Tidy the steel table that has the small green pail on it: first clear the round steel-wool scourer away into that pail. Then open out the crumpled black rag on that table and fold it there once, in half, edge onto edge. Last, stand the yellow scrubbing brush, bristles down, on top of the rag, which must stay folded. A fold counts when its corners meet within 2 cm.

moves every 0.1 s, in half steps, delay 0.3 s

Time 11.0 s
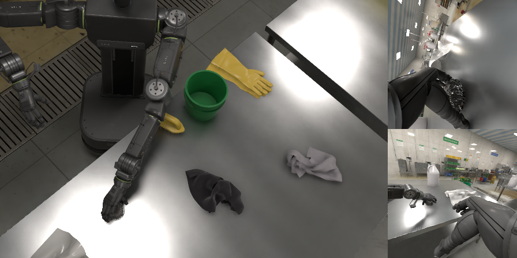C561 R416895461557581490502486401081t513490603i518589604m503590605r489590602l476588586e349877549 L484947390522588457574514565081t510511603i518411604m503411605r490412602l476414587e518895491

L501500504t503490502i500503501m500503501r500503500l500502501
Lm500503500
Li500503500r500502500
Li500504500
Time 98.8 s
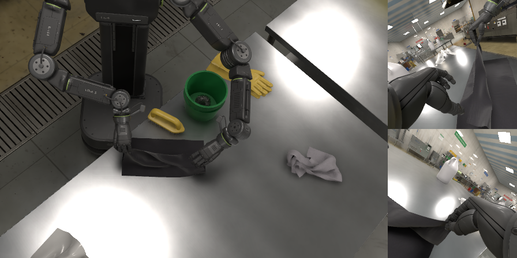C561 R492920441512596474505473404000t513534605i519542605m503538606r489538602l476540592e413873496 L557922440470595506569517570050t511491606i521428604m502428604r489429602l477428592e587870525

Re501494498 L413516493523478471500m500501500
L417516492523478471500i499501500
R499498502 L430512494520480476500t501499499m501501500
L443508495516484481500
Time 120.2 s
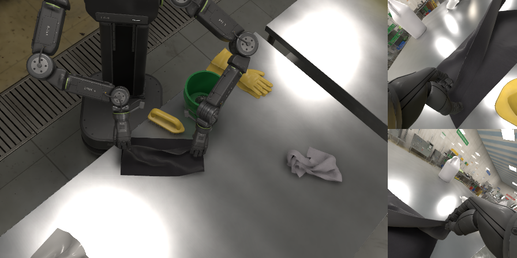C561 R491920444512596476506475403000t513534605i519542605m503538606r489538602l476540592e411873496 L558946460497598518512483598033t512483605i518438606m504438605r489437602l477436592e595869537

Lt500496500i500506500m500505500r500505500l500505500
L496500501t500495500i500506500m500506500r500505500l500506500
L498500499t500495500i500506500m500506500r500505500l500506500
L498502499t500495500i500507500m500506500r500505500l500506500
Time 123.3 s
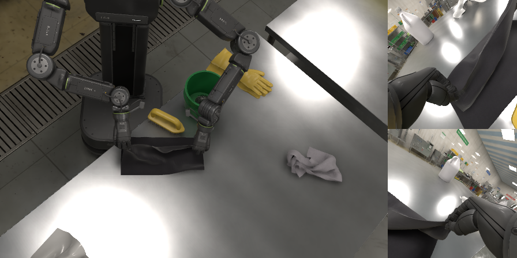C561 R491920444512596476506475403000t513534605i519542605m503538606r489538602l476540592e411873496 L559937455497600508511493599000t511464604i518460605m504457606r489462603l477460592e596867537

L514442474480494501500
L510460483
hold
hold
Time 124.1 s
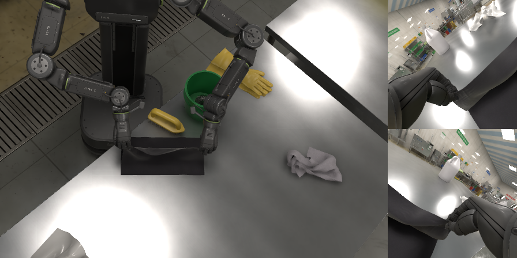C561 R491920444512596476506475403000t513534605i519542605m503538606r489538602l476540592e411873496 L563923447496599490507510599000t511465604i518460605m504458606r489462603l477460592e599861539

R498496501498502501500 L499494502496498499500
R497494497494502502500 L501490502490498501500
R496490495490502503500 L504482501481496499500
R496486493486502504500 L506478500475494501500
R497484490485502504500 L506476498473494499500
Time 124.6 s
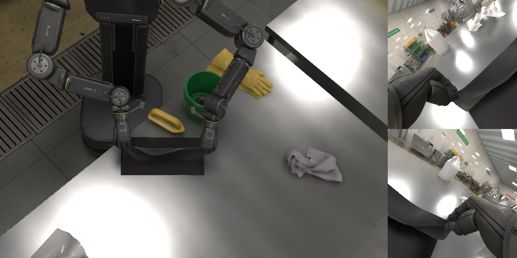C561 R491920444512596476506475403000t513534605i519542605m503538606r489538602l476540592e411873496 L563923447496599490507511599000t511465604i518460605m504458606r489462603l477460592e599861540

R497484488483502505500i495476486 L506476498473494499500
R497488488485502504500 L504478499475494499500
R496490493488502503500 L504482499479496499500
Rt506538475
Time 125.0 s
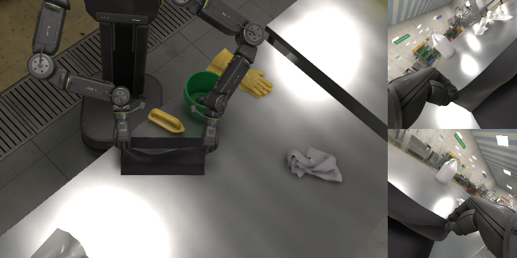C561 R491919443510595470505470405000t513534605i519542605m503538606r489538602l476540592e412873496 L564920446496598478504522597000t511464604i518460605m504458605r489462603l477460592e600861543

hold
L499496502
hold
hold
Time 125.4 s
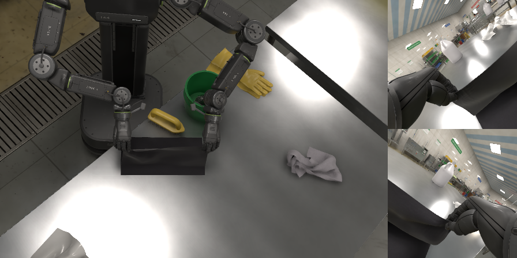C561 R491917441507593463505463407000t513535604i519542605m503538606r489538602l476540592e413873496 L565917445497594467502533594000t511464604i518460605m504458605r489462603l477460592e600862546

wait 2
R497508513496500499500 L497508513499498498500
R497518526494500500500 L497516526501496498500
R495530543490500501500 L496528540503494497500
R495534551488502501500e498528515 L497534549506492498500
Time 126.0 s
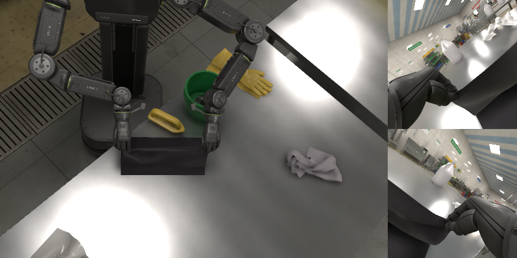C561 R491917441507593463505463407000t513535604i519542605m503538606r489538602l476540592e413873496 L565917445497594466502534594000t511464604i518460605m504458605r489462603l477460592e601862546

R494540555488502501500e500530516 L495538551506492498500
R496542553488502501500e501532518 L495540551508492498500
R495544549490500501500e500546529 L496540545512494499500
R496542545e498554538 L496540540516494500500
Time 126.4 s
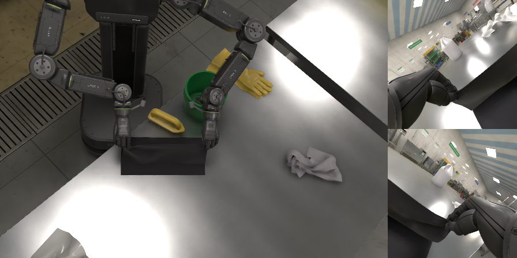C561 R490922447506591458505458409000t513534604i519542605m503538606r489538602l476540592e412876498 L565922451499595468499532595000t511464604i518460605m504458605r489462603l477460592e601863548

R496542538e498558544 L497540534519496501500
R497540534e499554544 L498540530521496501500
R497536528e500546539 L497536526521498501500
R496532524e501536533 L498530521518498499500
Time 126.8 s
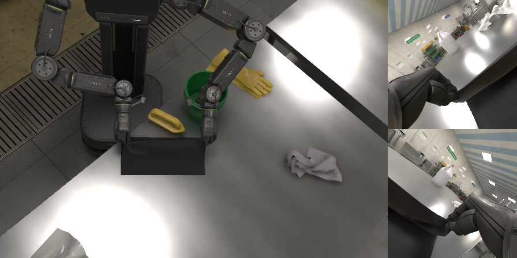C561 R490928454506588454505453412000t513534604i519542605m503538606r489538602l476540592e412883502 L564928458501597475496525597000t511464604i518460605m504458606r489462603l477460592e601864551

R496522518 L498520515
L497510511508500500500
hold
hold
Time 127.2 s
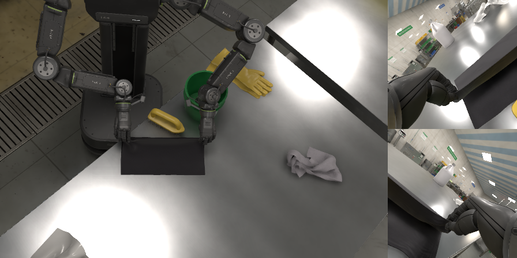C561 R490934458506588454505453412000t513534604i519542605m503538606r489538602l476540592e412891508 L564934462501599485494515599000t511464604i518460605m504457606r489462603l477460592e601864550

hold
hold
hold
R497506505 L499504504504498501500
R496512509502500499500e500514515 L498514509511498501500
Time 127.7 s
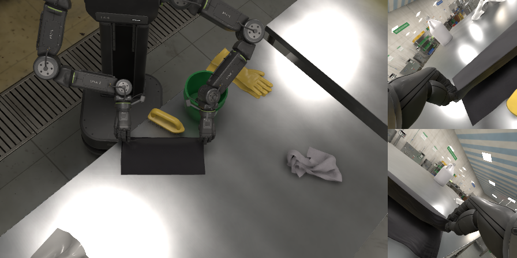C561 R490935459506588454505453412000t513534604i519542605m503538606r489538602l476540592e412892510 L564935463501599488495512599000t511464604i518460605m504457606r489462603l477460592e601864550

R495522514506500500500e501526527 L498522515517498502500
R496526516508500500500e501532535 L496528518521498501500
R496530518508500500500e501530535 L497530519523498500500
R496528518508500500500e502524531 L496530518523498500500
R496526516508500500500e502520524 L498528515525498499500
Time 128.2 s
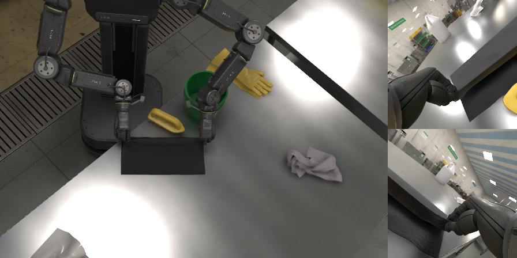C561 R489938461506590456505456410000t513534604i519542605m503538606r489538602l476540592e411895513 L564939465500600495493505600000t511464604i518460605m504457606r489462603l477460592e600865549

R495524514509500502500e502518522 L498526515525498499500
R495522512509500502500e503518520 L497522513523500500500
R496518509508500500500e503514520 L497518511518500499500
R496512507e504510514
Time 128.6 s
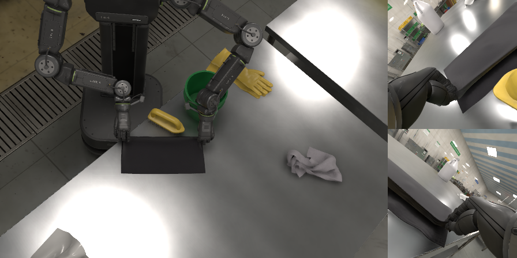C561 R489943463506591460505460409000t513535604i519542605m503538606r489538602l476540592e412898517 L564943468500600507492493599000t511464604i518460605m504457606r489462603l477460592e599866547

L495504505506500500500
L497500503
hold
hold
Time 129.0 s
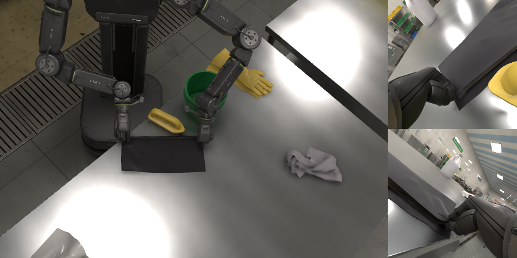C561 R489946465506593464505464407000t513535604i519542605m503538606r489538602l476540592e412901520 L564946469500599517492483598000t511463604i518460605m504457606r489462603l477460592e598868544

hold
hold
hold
L501498502
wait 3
Rt505534479i496479489m501492494r500502500l500502500 Lt507467479i497519489m501511493r500498500l499499500
Rt502516492i498493496m500504498r500507500l498508501 Lt504485492i499504497m500500497r500493500l498490501
Rt500493499i499512500m500513499r498518501l499516501 Lt502509499i500485501m501485500r500482501l498480501
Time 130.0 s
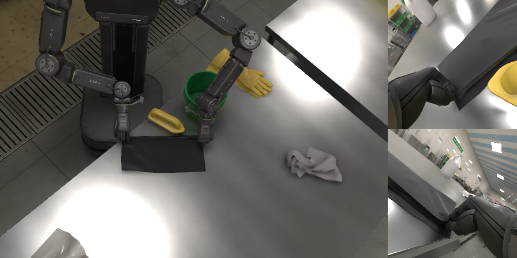C561 R489946465506593464505464407000t513535604i519542605m503538606r489538602l476540592e412901520 L564946470500598517492483598000t511463604i518460605m504457606r489462603l477460592e598868544

Rt500483500i499516500m500520500r499519500l500517500 Lt501520501i500481500m501483500r500480500l500480500
Rt499480501i498517499m500518500r500514500 Lt502522501i499481499m502485499l502488499
Rt499487501i499510499m500512500r501507499l501506499 Lt501515501i499489499m501493499r501492499l502495499
Rt500496500i500503499m500504500l501504500 L498500501t500505500i500497500m500498500l501498499
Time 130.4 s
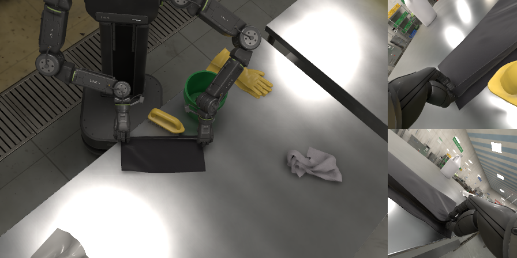C561 R489946465506593464505464407000t514534603i519549606m503546604r488549603l475551593e412901520 L564946470500598517492483598002t512465603i518452605m503449606r489450603l474446593e598868544

Ri500498500l501503500 Lr500499500
Rt500501500
L499498502t500499500
hold
Li500500501
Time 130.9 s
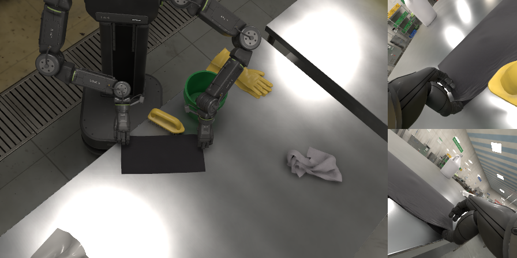C561 R489946465506593464505464407029t513519604i518560605m503560605r489560602l477561592e412901520 L564946469500598517492483598032t513483604i518439605m503439605r490439602l477438592e598868544

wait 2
R488496509t500498500i500502500m500502500r501503500l500502500e492508515 L512496505504500499500t500503500i500497500m500497500r500497500l500497500
R476494519e481516530 L525494508508502500500
R464486526502500501500i500502500r500502500e468518542 L536486511510502499500t500508501i500490500m500492500r500492500l500492500
R455476527504502501500e463518545 L536474511510504499500t500512500i499484499m500488500r500488500l500488500
R446450515507502504500e463516545 L522446506504508501500t500511500m500489500r500488500l500489499
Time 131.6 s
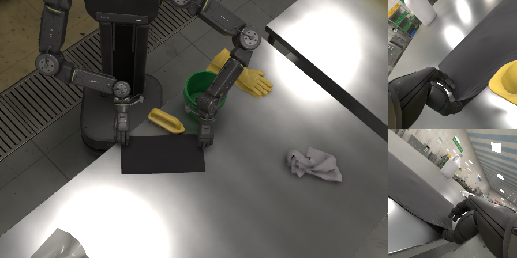C561 R488946465506593464505464407030t513518604i518560605m503561605r489561602l477563592e411901521 L565946470500598518492482598033t513483604i518438606m503438605r489438602l476436592e598868544

R436426501510502506500e459506532 L505418503501512502500i500494500
R424406487512500505500 L478398504495520504500
R410400481512500505500e439476498 L453396511491526505500i501502500
R398408474512498505500e428464493 L421414528486532504500t500501500
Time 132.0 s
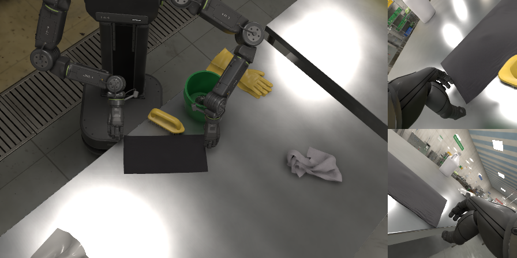C561 R481941469505594467505467406032t513517604i518561605m503562605r489562602l477563592e406904528 L570941471501597523495477597058t512495604i517423605m503426605r489425602l476424591e600864545

R390422470509498504500e417454493 L393436542485536504500i500501500
R385432467507496502500 L375454553483538505500
R385440465506496500500 L366466557483538505500
R387444464506496500500 L366470557481538505500
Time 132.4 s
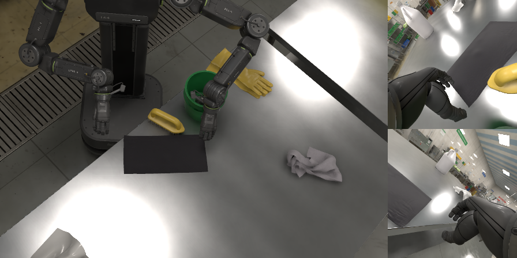C561 R467926465502596474506473404032t513517604i518562605m503562605r489562602l477563592e396901529 L562926473502599517510483598060t512497604i518424605m503424605r489424602l477425592e603856548

R392448467506496500500 L372474556483536507500
R410456473504496501500 L392478546485532506500
R431464482 L417482537489524505500
R458478489502498501500 L451488524e494510487
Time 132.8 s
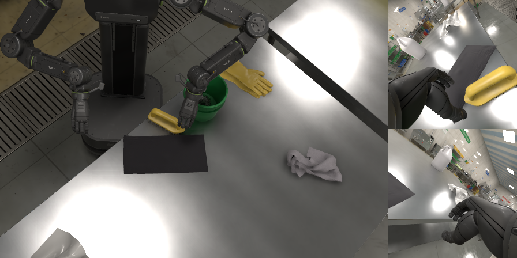C561 R448916460502597478509477403032t513517604i518562605m503562605r489562602l477564592e381892529 L541920481503600506531493595060t512497604i518425606m503424605r489424602l477425592e603857549

L475494513
hold
L499500502500502500500
hold
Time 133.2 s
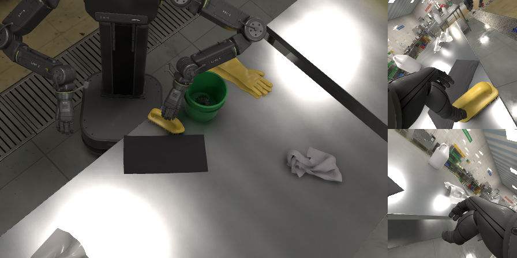C561 R437911457502598479510479403032t513517604i518562605m503562605r489562602l477564592e372884531 L528917487501600500543500590060t512497604i518425606m503424605r489424602l477425592e602860548

hold
hold
hold
R501500502
R502500501
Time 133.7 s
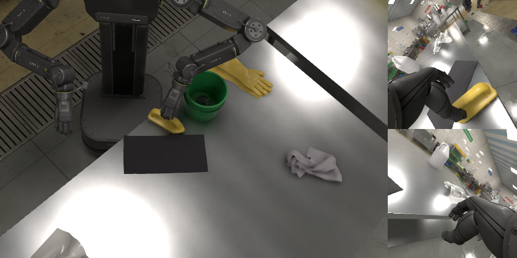C561 R437911456502598480510480403032t513517604i518562605m503562605r489562602l477564592e371883531 L528917487501600500544500590060t512497604i518425606m503424605r489424602l477425592e602860547

hold
L499498502
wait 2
L498514501
L498532501500498500500
L496554499501496502500
